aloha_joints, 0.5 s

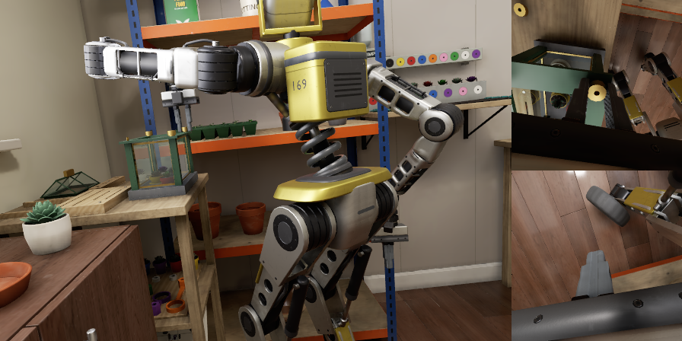R joints -57 10 4 99 -158 48 -150, -24 -270 528, -8 11 -99, 64 77 3, 0. L joints 105 38 -94 102 -77 93 -156, 431 140 1008, 0 0 -100, -64 -77 0, 21. Torso joints 381. Base. Camera -625 618 1033, 81 -57 -17, -59 -80 -10
[1.830, 0.665, -1.633, 1.781, -1.346, 1.625, -2.722, 0.19, -1.002, 0.183, 0.073, 1.732, -2.758, 0.840, -2.617, 0.00, 0.381, 0.000, 0.000, 0.000]

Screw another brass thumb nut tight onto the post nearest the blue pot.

[1.903, 0.659, -1.727, 1.783, -1.303, 1.563, -1.674, 0.28, -1.005, 0.184, 0.074, 1.737, -2.758, 0.841, -2.616, 0.00, 0.380, 0.000, 0.000, 0.000]
